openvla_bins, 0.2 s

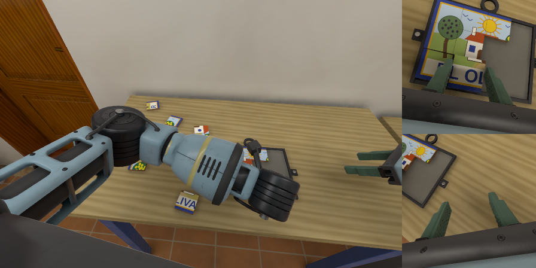R 421 78 493, -39 14 91, 81 -42 41, 64. L 140 124 530, 6 9 99, 100 6 -7, 54. Base. Head 14 47. Camera 520, 0 -68 -73

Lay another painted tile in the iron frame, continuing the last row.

128 128 128 128 128 128 148 128 131 133 128 129 128 104 128 128 128 128 128
